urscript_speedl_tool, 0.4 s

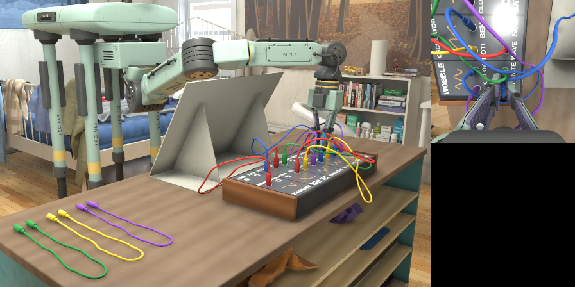R 301 292 1186, -6 100 -7, -75 0 66, 10. Base. Camera 368, 0 24 97, 100 0 0

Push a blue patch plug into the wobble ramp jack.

speedl(in_tool([-0.001, -0.003, 0.018, 0.01, -0.01, 0.01]), a=5)
rq_move(243)
set_base([0.000, 0.000, 0.000])
